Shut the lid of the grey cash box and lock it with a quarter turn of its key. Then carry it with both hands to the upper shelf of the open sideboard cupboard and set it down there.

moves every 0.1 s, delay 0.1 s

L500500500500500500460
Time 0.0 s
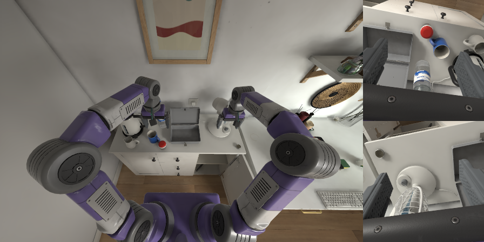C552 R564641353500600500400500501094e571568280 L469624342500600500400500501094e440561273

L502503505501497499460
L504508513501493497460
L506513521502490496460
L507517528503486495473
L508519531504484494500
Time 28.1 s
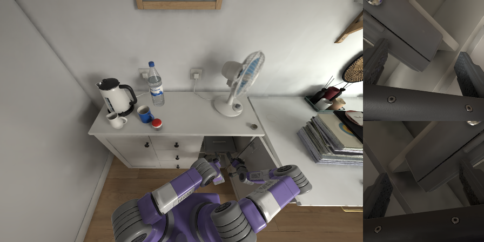C552 R604740352501553585415455529094e615637283 L558740352501553585415545473094e524643292

R500500511 L500500511
R500500516 L500500516
R500500520 L500500519
R500500522 L500500521
R500500522 L500500522
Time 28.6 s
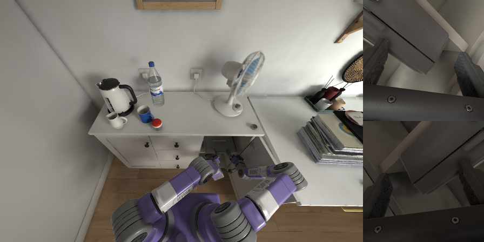C552 R604740359501553585415455529094e614638287 L558740359501553585415545473094e522645294

R500500521 L500500522
R501500520 L500500521
R500500518 L500500518
R500500514 L500500513
R500500508 L500500507
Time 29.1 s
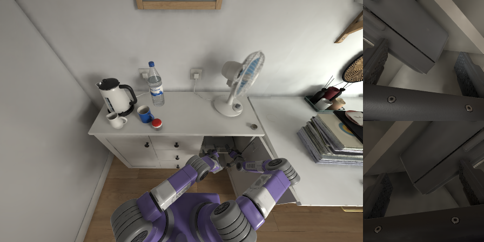C552 R605740370500553585415455529094e611640292 L558740370501553585415545473094e519649298

hold
hold
R500499489 L500498489
R500496477 L500496477
R501494465 L500494466
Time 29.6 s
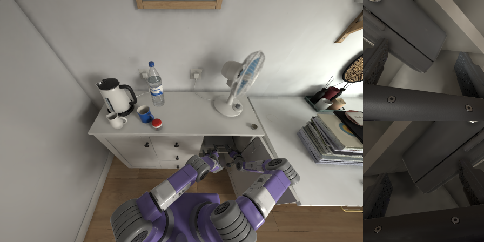C552 R604740368501553585415455529094e611640291 L558740368501553585415545473094e518648298

R499493461 L500493462
R499494465 L500494465
R500495473 L500495472
R500498485 L499498484
R500499495
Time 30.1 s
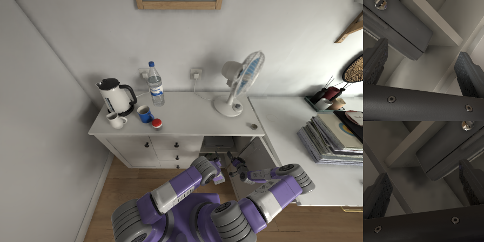C552 R604737351501553585415455529094e615634283 L558736351501553585415545473094e524639293

hold
hold
L500500500
hold
hold
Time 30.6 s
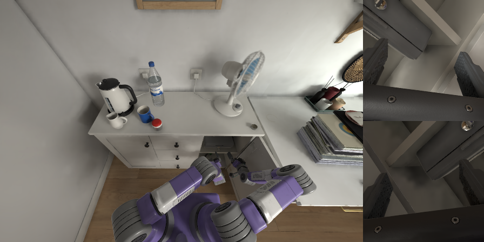C552 R604737350501553585415455529094e616634283 L558736350501553585415545473094e524639292

hold
hold
hold
hold
hold
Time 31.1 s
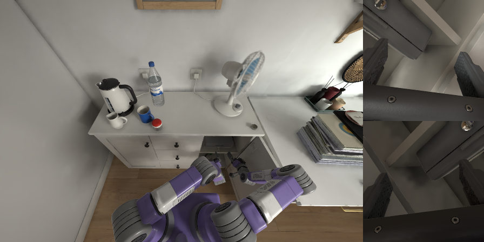C552 R604737350501553585415455529094e616634283 L558736350501553585415545473094e524639292

done
